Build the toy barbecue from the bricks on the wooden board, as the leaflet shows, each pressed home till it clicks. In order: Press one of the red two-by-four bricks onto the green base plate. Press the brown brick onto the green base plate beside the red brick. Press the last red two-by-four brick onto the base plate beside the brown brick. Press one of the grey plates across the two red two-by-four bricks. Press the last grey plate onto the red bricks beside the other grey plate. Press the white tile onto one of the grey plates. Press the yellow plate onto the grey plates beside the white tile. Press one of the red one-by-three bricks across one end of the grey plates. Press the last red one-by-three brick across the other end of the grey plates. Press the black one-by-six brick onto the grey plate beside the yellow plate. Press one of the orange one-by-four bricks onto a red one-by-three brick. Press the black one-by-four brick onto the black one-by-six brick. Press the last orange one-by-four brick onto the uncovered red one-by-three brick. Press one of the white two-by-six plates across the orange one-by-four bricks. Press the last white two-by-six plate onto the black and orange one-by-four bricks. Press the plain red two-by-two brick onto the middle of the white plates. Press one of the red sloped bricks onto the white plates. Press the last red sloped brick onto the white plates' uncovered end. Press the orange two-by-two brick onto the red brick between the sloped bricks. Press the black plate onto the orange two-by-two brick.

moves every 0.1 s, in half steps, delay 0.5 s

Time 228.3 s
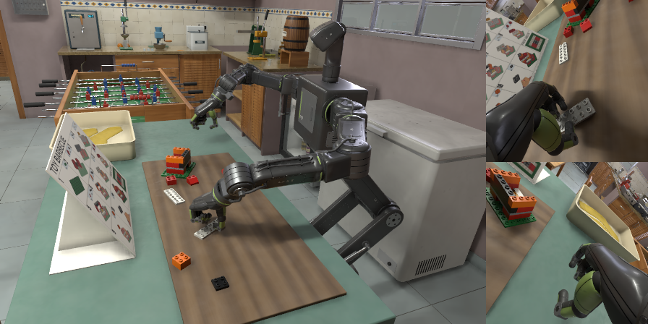C525 R463626595500600500405500470027t516518606i517576608m506543574r490540566l479539560e507579677 L482643443500600500579500439011t518472607i518435608m506457574r490460566l479460559e572586444

hold
Lt500499499i500502499
Lt501496497i501505497m500500498r500500498l500500499
Lt501492495i502508495m500500497r500500497l500500497
Lt501491496i502508496m500500497
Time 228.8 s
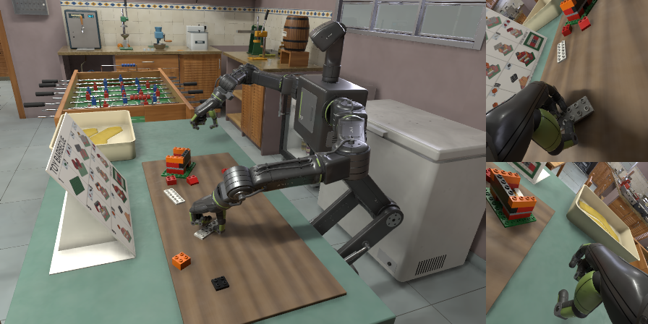C525 R463626595500600500405500470027t516518606i517576608m506543574r490540566l479539560e507579677 L482645443500600500579500438008t517470607i518437608m506457574r490460566l479460559e571587444

L502498502t501490496i502510496m500500497r500500497
L502486502t501491496m500500497r500500497l501499498
L502472502m500500497l501499498
L499452508t501494497i501507497m500500497r500500497l501499498
L494440521500498500500t500496498i500504498m500500497l500500498
Re500502500 L480442556498490500500m500500497r500499497l500500498e494476501
L463450592500484498500l500500498e484474506
L455456611500484498500m500499498l500499499e469480509
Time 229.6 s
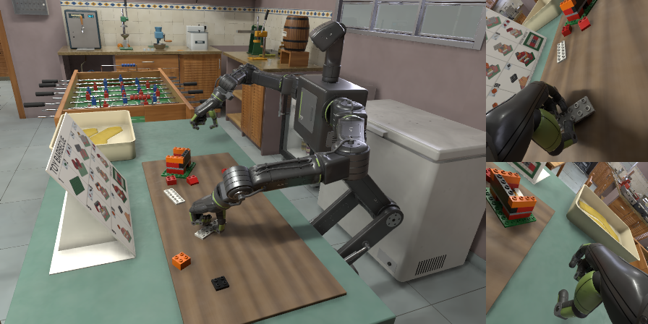C525 R463626595500600500405500470027t516518606i517576608m506543574r490540566l479539560e507579677 L482644443500600500579500438007t518470607i518438608m507457570r490460562l479460556e571587444

L453460613500484500500r500499499l500499499e461478514
L453464613500482502500
L457466613500482500500r500499499
L455468613500482500500
L454474615500480500500
